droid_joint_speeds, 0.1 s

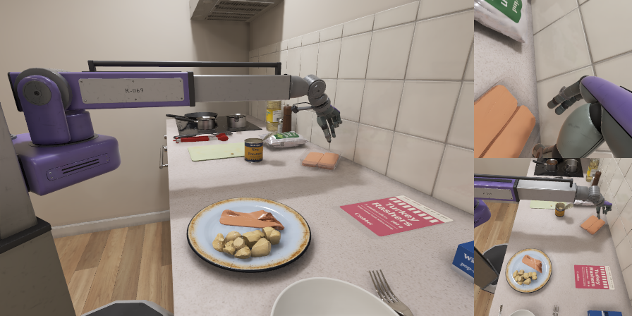R joints 46 90 281 18 -51 -61, 695 -602 94, 1 -37 -93, 100 3 0, 55, tips 15 13 122, 24 83 123, 7 82 123, -9 31 78, -18 33 70. Torso joints 702. Camera -294 -743 324, 82 47 -32, 49 -87 -1

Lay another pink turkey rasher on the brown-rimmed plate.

[0.03, -0.12, 0.012, 0.06, 0.10, -0.09, 0.41, 0.000, 0.000, 0.000, 0.000, 0.000, 0.000, 0.000, 0.000, 0.000, 0.000, 0.000, 0.000, 0.000, 0.000, 0.000, -0.001]
